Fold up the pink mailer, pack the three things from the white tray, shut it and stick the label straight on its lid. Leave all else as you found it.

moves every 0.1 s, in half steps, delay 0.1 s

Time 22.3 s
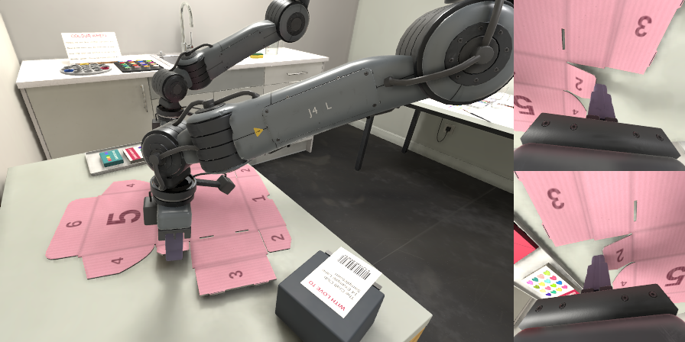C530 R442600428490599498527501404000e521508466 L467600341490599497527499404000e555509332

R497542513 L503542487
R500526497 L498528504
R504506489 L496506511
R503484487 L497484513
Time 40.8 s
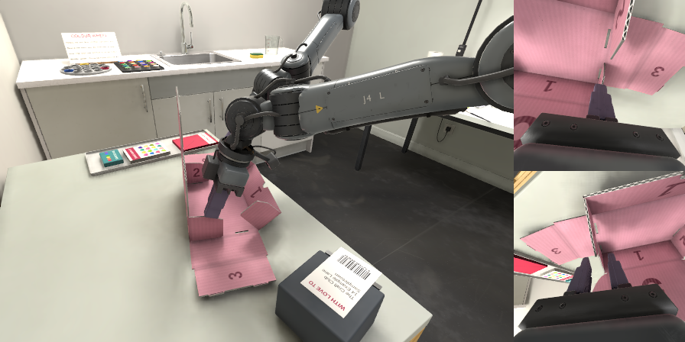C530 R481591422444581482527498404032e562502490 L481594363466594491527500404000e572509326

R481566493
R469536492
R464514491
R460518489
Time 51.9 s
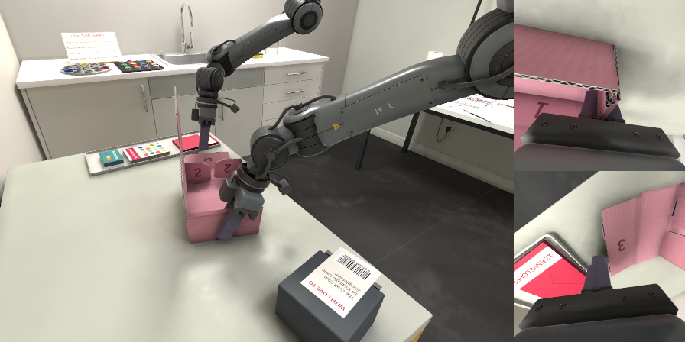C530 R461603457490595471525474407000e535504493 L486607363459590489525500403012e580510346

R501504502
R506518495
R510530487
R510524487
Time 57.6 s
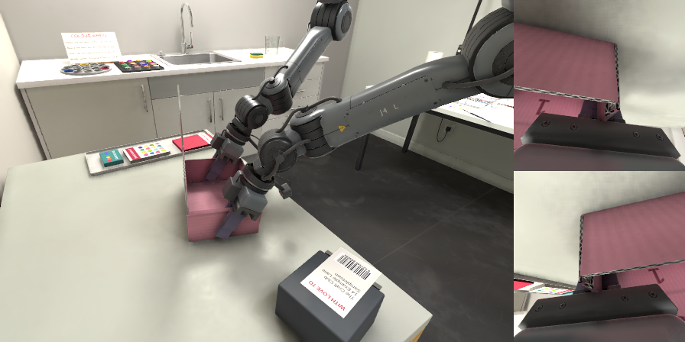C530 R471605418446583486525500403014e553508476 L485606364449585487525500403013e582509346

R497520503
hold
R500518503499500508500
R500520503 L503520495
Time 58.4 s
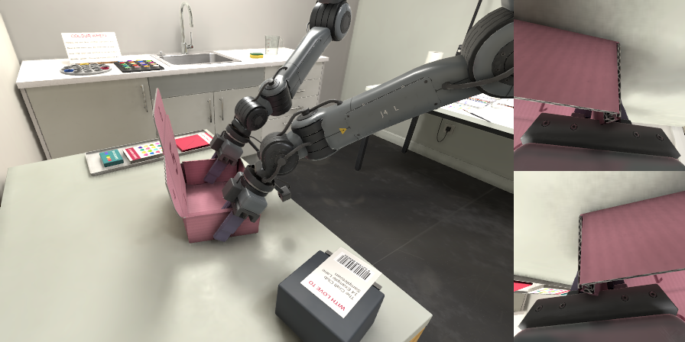C530 R470606418447583485525499403025e553508475 L484606364446583487525501403025e582509346

L503500500
hold
hold
hold
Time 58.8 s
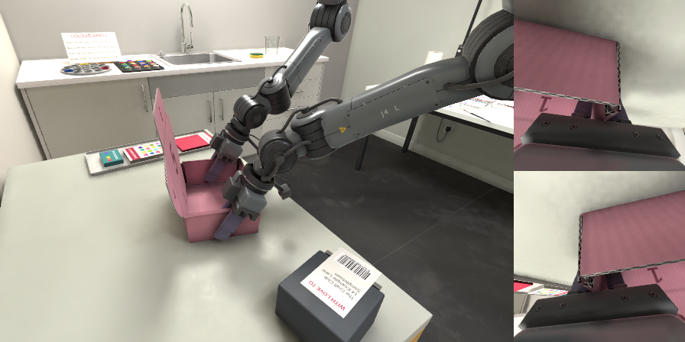C530 R470606418448584486525499403025e553509476 L484606364448584488525501403025e582510346

hold
R498504501501500504500 L500504497
R497504503501498504497 L502504496495498504497
R497504503 L502504496
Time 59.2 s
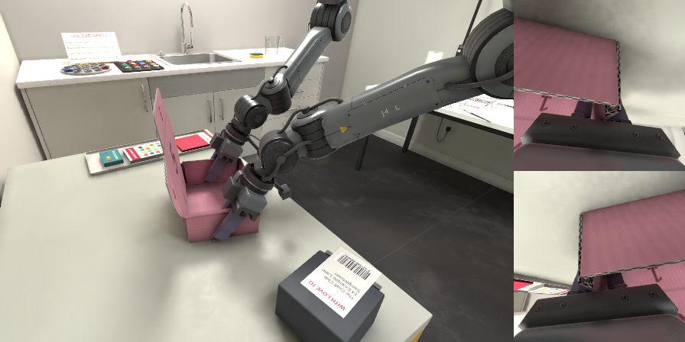C530 R470605418447584486525500403025e553508476 L484605363447584487525501403025e582509346

R498504504500500503497
hold
R498506504500500503497 L503504500500500503497
hold
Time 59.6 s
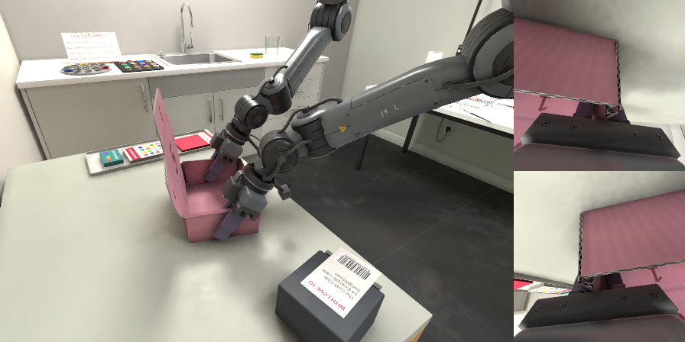C530 R470605418447583485526500403019e553508476 L484605363447583486526500403019e582509346

R498506504501500502497 L503506497498500501497
hold
R498504504500500503497 L503506497498500501497
hold
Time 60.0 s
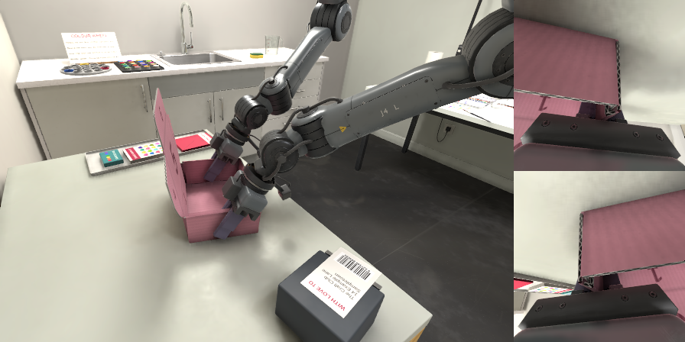C530 R470605418447583486526500403015e553508476 L484605363447583486526500403014e582509346

R498506504500500503497 L503504497498500501497
hold
R498506504500500503497 L503506497500500503497
R498510504498500507497 L503508497498500507497
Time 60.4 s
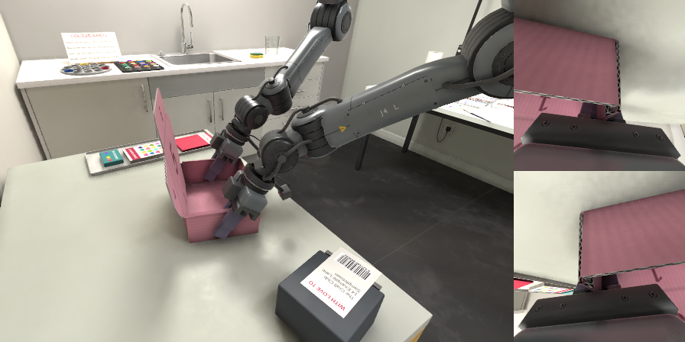C530 R470605418446583486525500403013e553508476 L484605363447583485526500403013e582509346

R498514504497498513497 L503512497496500511497
R500518506 L505518496496500511500
R501524507 L507524496
hold
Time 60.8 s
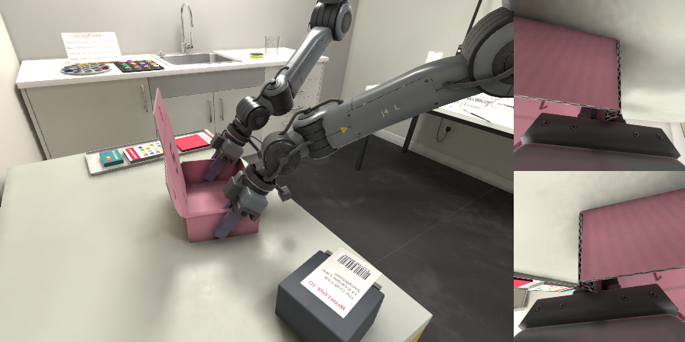C530 R470605418444581485525500403014e553508476 L484605363444581485526500403014e582509346

hold
hold
hold
hold
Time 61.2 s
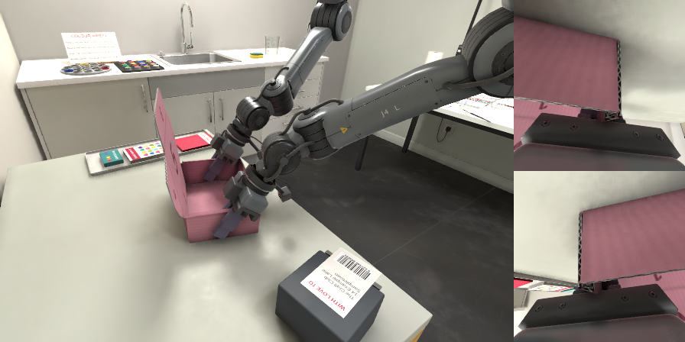C530 R470605418444581485525500403013e554508476 L484605363444581485526500403013e582509346

hold
hold
hold
hold
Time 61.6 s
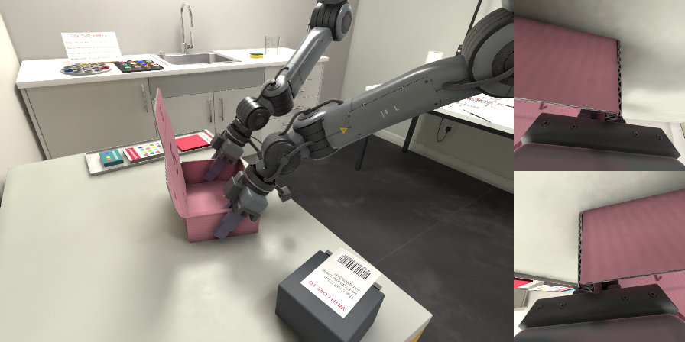C530 R470605418444581485525500403014e554508476 L484605363444581485526500403013e582509346

hold
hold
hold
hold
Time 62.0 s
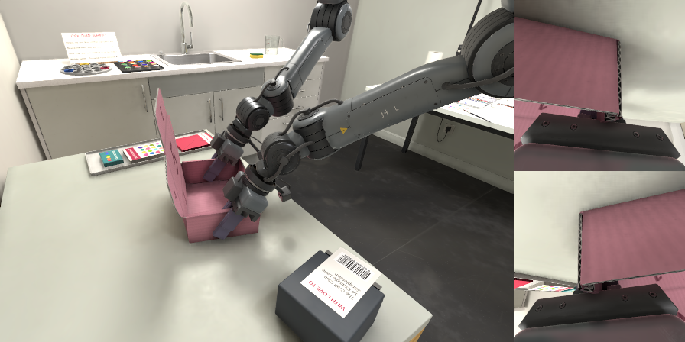C530 R470605418444581485525500403014e554508476 L484605363444581485526500403014e582509346

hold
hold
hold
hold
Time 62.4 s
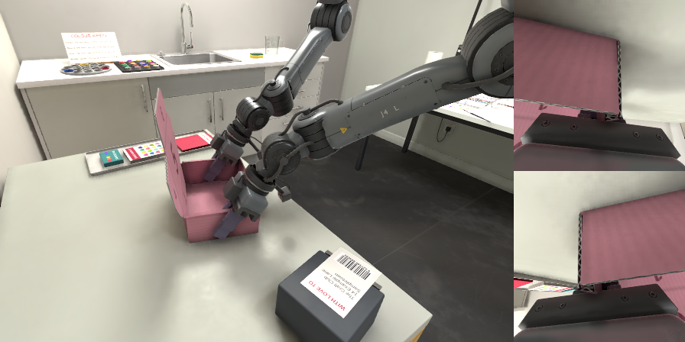C530 R470606418444581485525500403014e554508476 L484606363444581485526500403014e582509346

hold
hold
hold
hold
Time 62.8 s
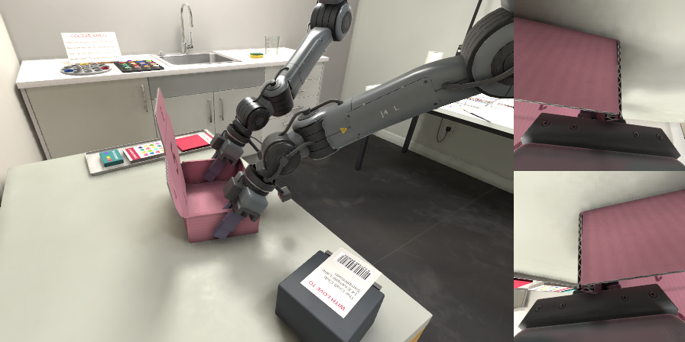C530 R470606418444582485525500403014e554508476 L484606363444581485526500403014e582509346

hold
R502524506498498507509 L509524498498500507509
R504528505 L509528498
R505530506 L510530499
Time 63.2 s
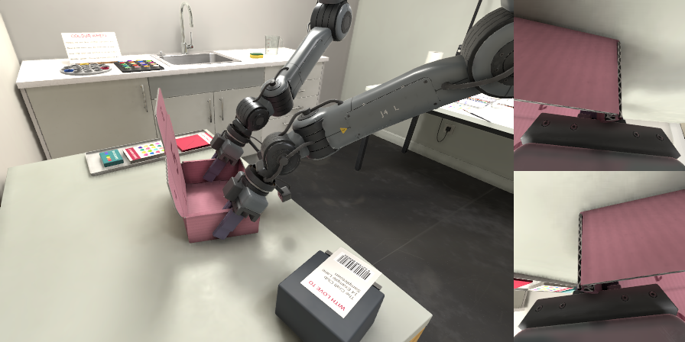C530 R470606418444582485525500403014e554508476 L484606363444581485526500403014e582509346

R505532506 L510532499
hold
R504502502500500500500 L504502502500500500500
hold
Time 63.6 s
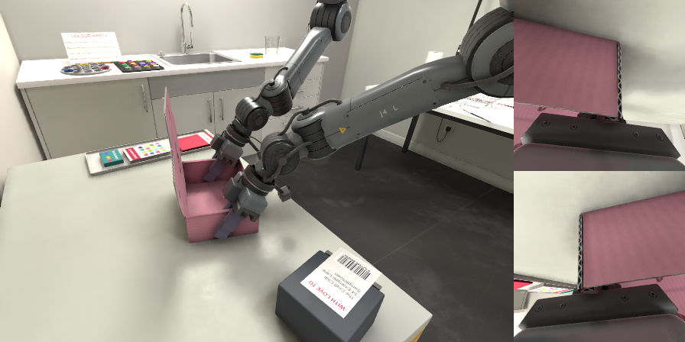C530 R470606418446583486525500403014e553508476 L484606363446583485526500403014e582509347

L501502502
hold
hold
R503504500500500503516 L501504502500500503516
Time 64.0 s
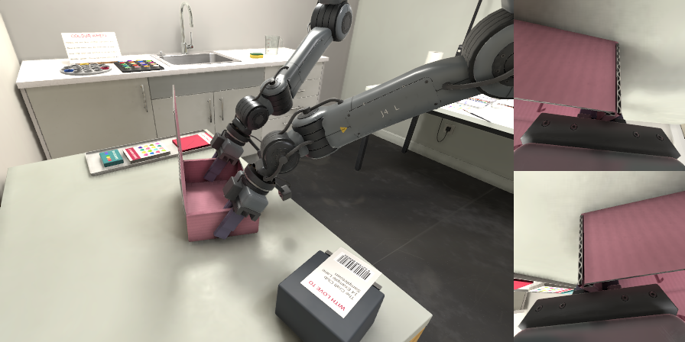C530 R470605418446583485525500403014e554508476 L484606364446583485526500403014e582509346

hold
hold
hold
hold
R506506500
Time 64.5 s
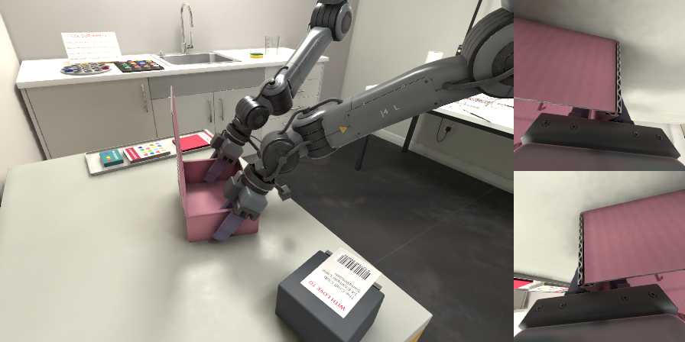C530 R470605418445582485525500403030e554508476 L484605363445582485526500403030e582509346

R506506500500500500500
R504490502502500496500 L504490502500500497500
R503470500502500490500 L506470500502500490500
R499468498502498493500 L500468500502500493500
L497486500
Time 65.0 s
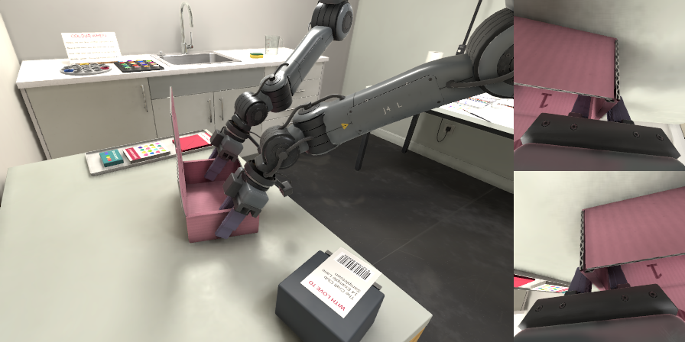C530 R471602418448585486525500403030e554508477 L485602364448585486526500403030e584509346

R501500502
hold
hold
hold
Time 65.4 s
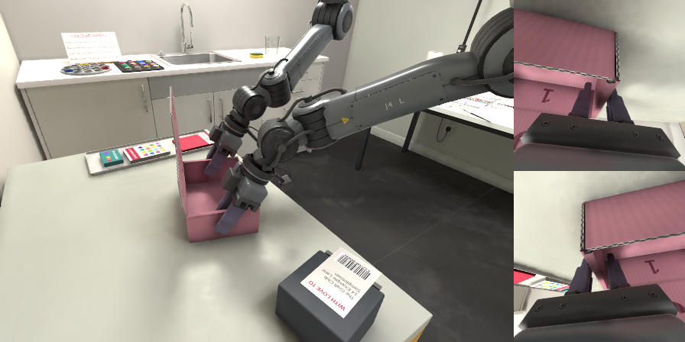C530 R470600418449585486526500403030e555508478 L485601364449585486526500403030e584509346

hold
R496502498 L496502501
hold
hold
hold
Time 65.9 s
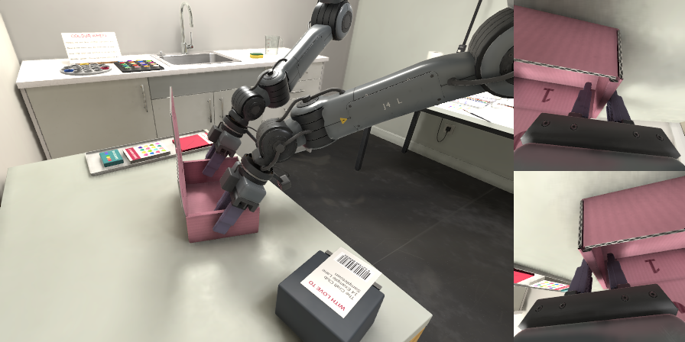C530 R469600418449585486526500403030e554508478 L484601364449585486526500403030e584509346

hold
R503470500504502489500 L503468500504500489500
R504438502505502478500 L504436502506500479500
R503424503505500475500 L502424499505500475500
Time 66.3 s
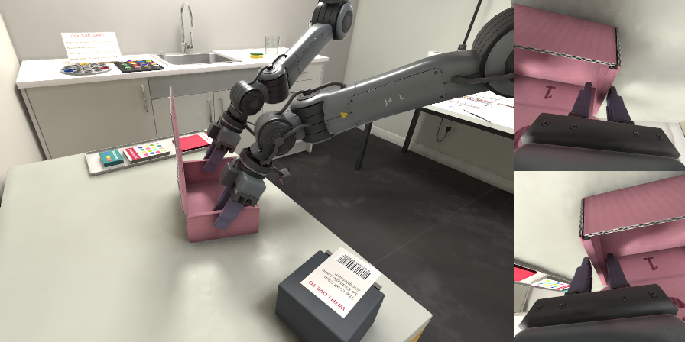C530 R470596418454588488525500403030e555508478 L485596364454588488526500403030e585509345

R502428509506498476500 L506430495505500478500
R497458537506494485500 L524456472504500486500
R491490567503492495500 L544486447
R494506589500490497500 L552498441
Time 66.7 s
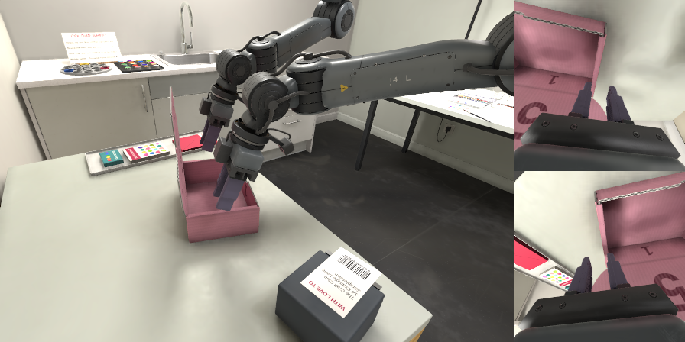C530 R470584424467594491528501404030e556507481 L488584360466594491526500403030e587508343

R487506597500490497500 L544498447
R486504601502490499500 L523500468
R481504599502488499540
R465510582500488497540
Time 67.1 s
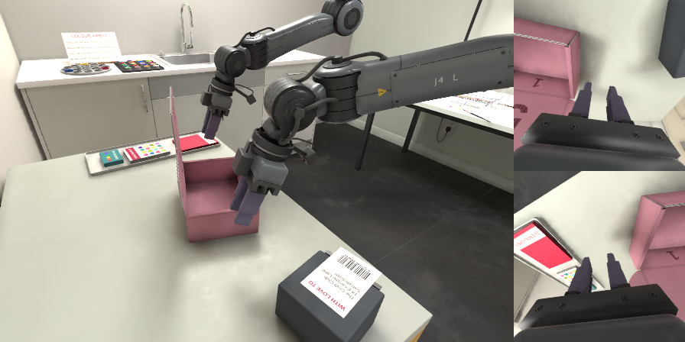C530 R467585445469594489536501407030e562504485 L496583351466594491526500403030e598505339

R440512559500490497540
R419512529500490497540
R407512510503490497540
R399512501503490497540
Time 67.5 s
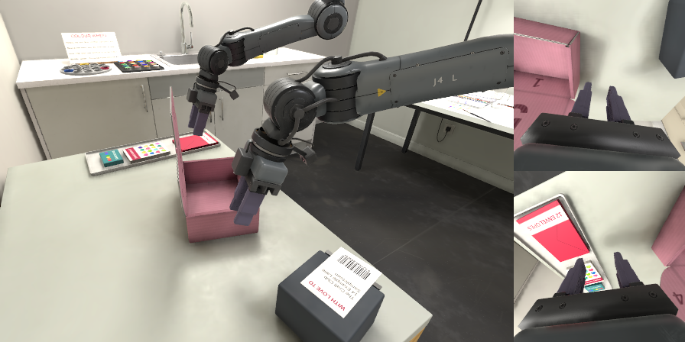C530 R453588456472595487543500410060e552507484 L496583351466594491526500403030e598505339

R399512498500488497527
R399512498500488497500
R401512500502490499500
R405520499502490499500
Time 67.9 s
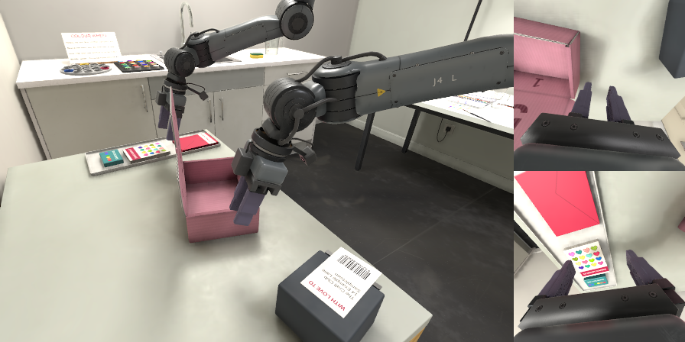C530 R430591456475596485551500414094e528507481 L496583351466593491526500403030e598505339

R415534498502490499500
R445548499502490499500
R477552501503490497500
R497536503
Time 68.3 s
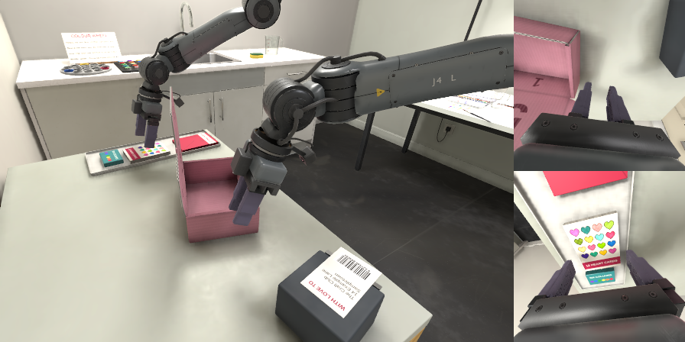C530 R414599456477596484558500418094e504501476 L495583351466593491526500403030e598505339

hold
R503502500500500500500
R503502500
hold
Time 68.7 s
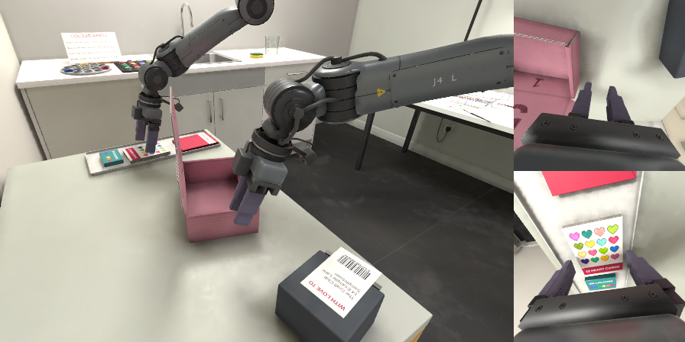C530 R414602456478596485559500419094e499498474 L496583351466594491526500403030e598505339

R500502500
R500506500
R499512498500500497500
R499514498
R499514498
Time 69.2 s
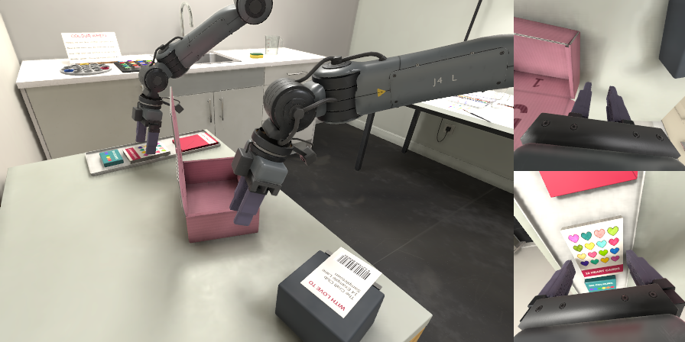C530 R414603456479597485559500419094e497497473 L496583351466594491526500403030e598505339

R502518499
R500518500
R497510500
hold
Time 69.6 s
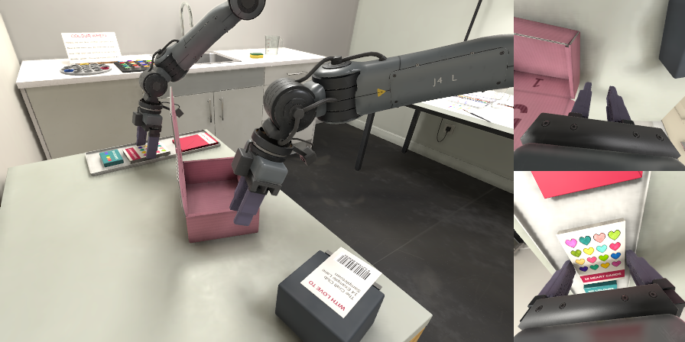C530 R414607455479597485559500419094e492495470 L496583351466594491526500403030e598505339

hold
R501500502500500500492
hold
hold
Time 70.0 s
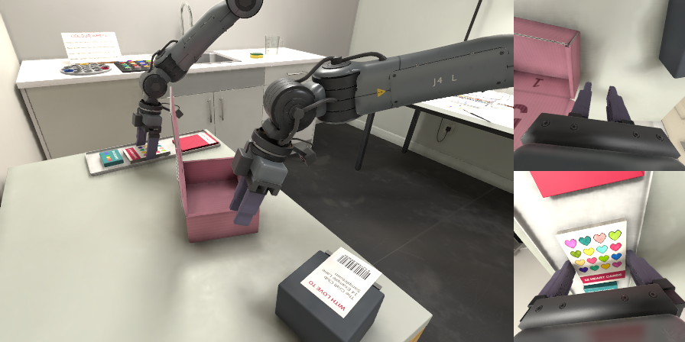C530 R414607455479597485559500419094e491494470 L496583351466594491526500403030e598505339

hold
hold
hold
R500496500500500500495
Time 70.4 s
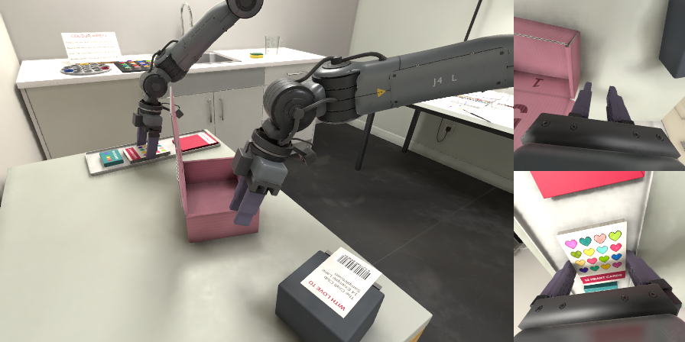C530 R414607456479597485559500419090e492495470 L496583351466594491526500403030e598505339

R506476500e530516527
R513452500e554526546
R526444499 L501500502
R554452499497502500500
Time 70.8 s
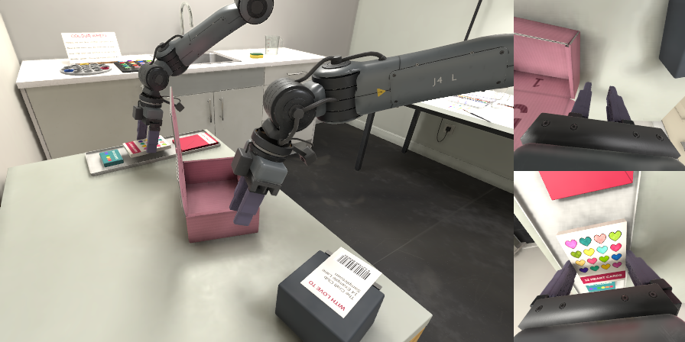C530 R416600456479597485559500419089e498498475 L496583351466594491526500403030e598505339

R587460500500506500500
R606472502500510500500
R606478502500510500500
R606480502499510498500
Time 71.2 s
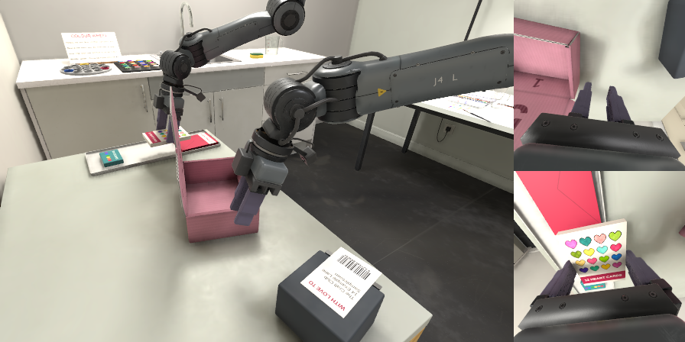C530 R435592456478597486555500416089e521505484 L496583351466594491526500403030e598505339

R606482502499512498500
R607482499500512500500
R599480487500510500500
R579482457500510500500
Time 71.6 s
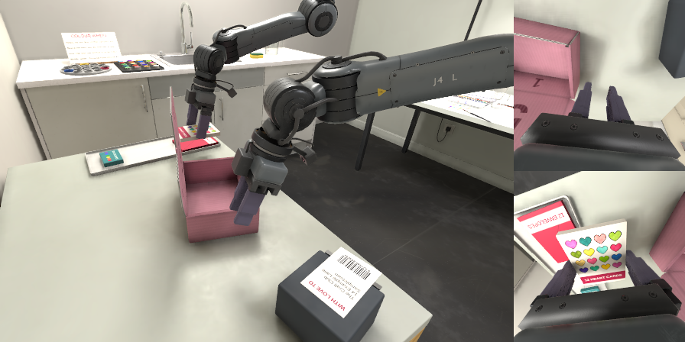C530 R459587456477597488547500412089e546505490 L496583351466594491526500403030e598505339

R553486424498512501500
R534492404500512500500
R526496397500510500500
R522498395500510500500
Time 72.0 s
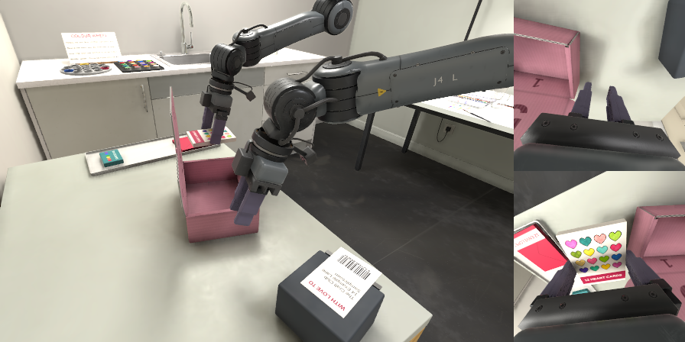C530 R470585439477597490539500408089e556504489 L496583351466594491526500403030e598505339

R523500394500510500500
R522500393498510501500
R522500395498510501500
R523500397500510500500
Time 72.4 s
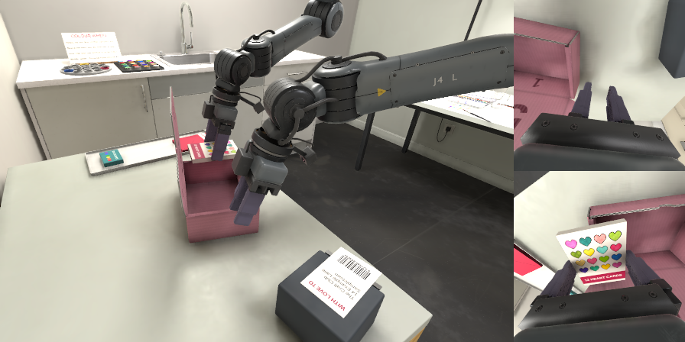C530 R475585415475596491532500405089e549507485 L496583351466594491526500403030e598505339

R523500400500510500500
R519502414
R514504433500502500500
R509502464
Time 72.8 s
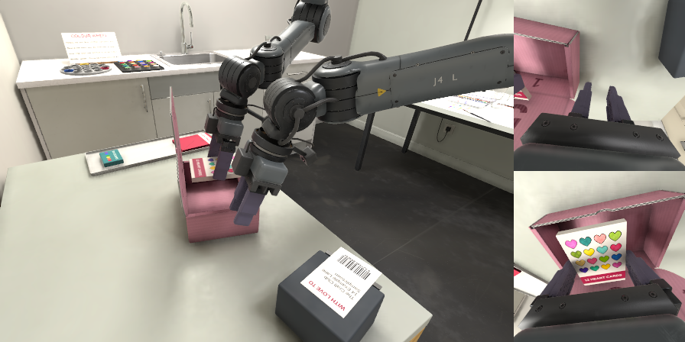C530 R480585395475596493527500404089e539509475 L496583351466594491526500403030e598505339

hold
R500500503
hold
hold
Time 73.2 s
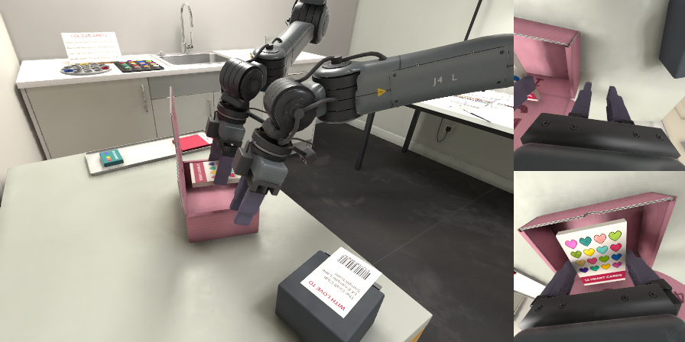C530 R480586392475597493526500404089e537510471 L496583351466594491526500403030e598505339

hold
hold
R500498500
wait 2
R500504500
R492532496
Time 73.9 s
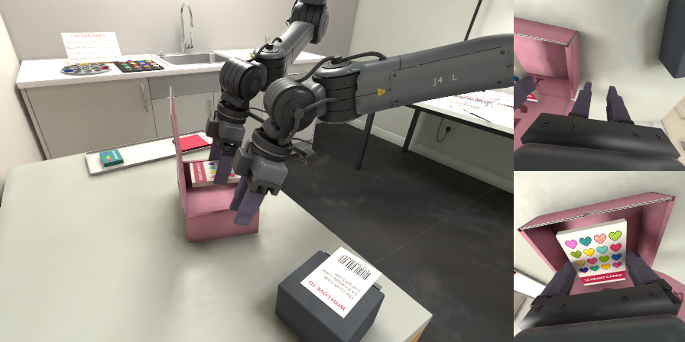C530 R481585392475596493526500404089e537510471 L496583351466594491526500403030e598505339

R485560494 L502498499
R488574495
R496576498 L500500500
R501564502
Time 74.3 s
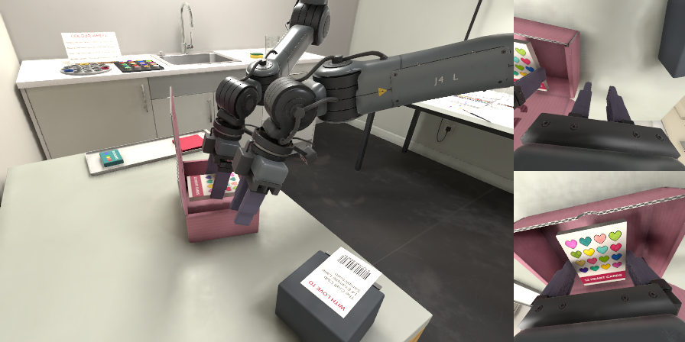C530 R478597391475597493526500404089e537510465 L496583350466593491526500403030e598505339

R501544502499500498510
R500520500
hold
R500500500
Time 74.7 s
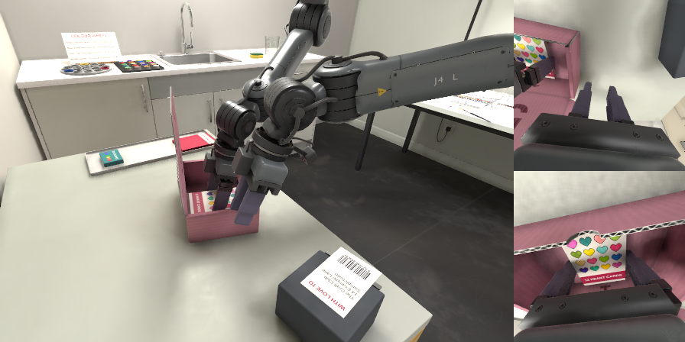C530 R478607391475597493526499404089e536510461 L496583351466594491526500403030e598505339

hold
hold
hold
R498468501500500503500 L524500513500500497500
R498434501e504500539 L552500527502502493500
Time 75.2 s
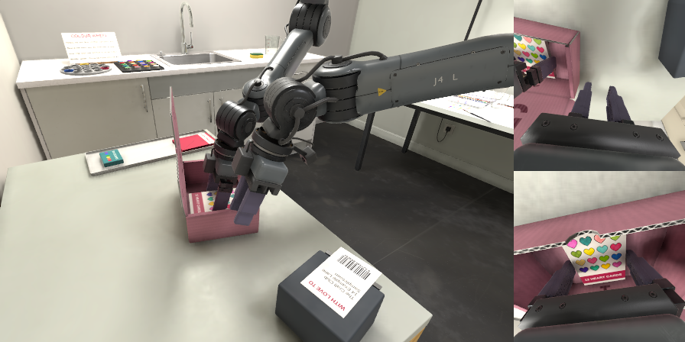C530 R478607391475597493526499404094e536510461 L496583351466594491526500403030e598505339

R502418506500502503500 L568502537501504492500
R505414512500502506500 L565502537502504493500
R510428534 L555502532502504493500
R515450558500500503500 L545500525502502493500
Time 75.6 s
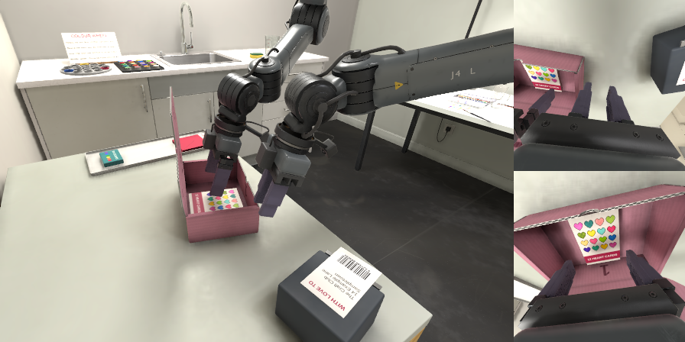C530 R478590392472596492526500403094e537510470 L509583358470595493524500403030e605502338

R516472565500500503500 L526500515
R515488555498502504500 L509502505500500497500
R509496529
R503498510501500502500
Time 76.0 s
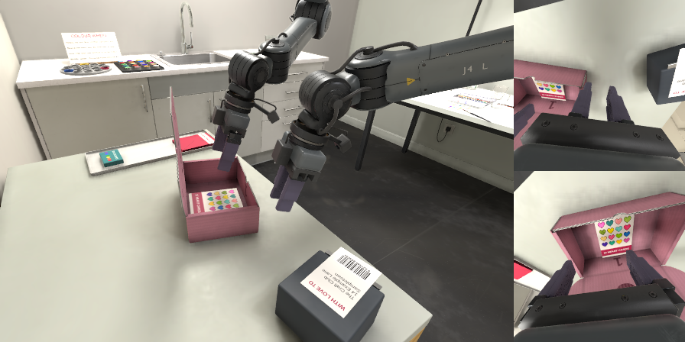C530 R482583405470595492525499403094e542507484 L515584361474596494523500403030e607501338

hold
hold
hold
hold
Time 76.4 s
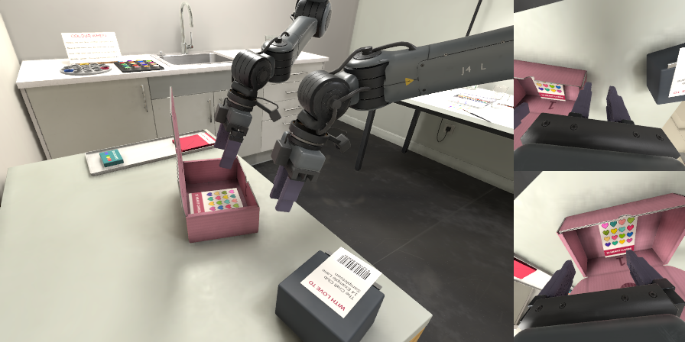C530 R482583406469595492525500403094e542507486 L515584361474596494523500403030e607501338

B501498497
B505494487
B511487473
B517480460
R495500504 B522475449
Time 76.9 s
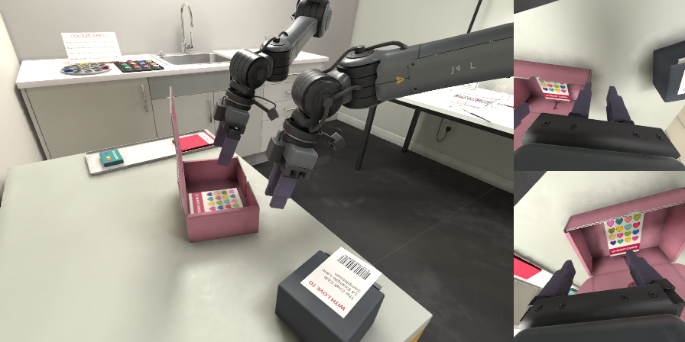C530 R480583411469595493521500402094e542507489 L511584365474596495519500402030e602501339

B525470439
B527466432
B529464429
B529464428
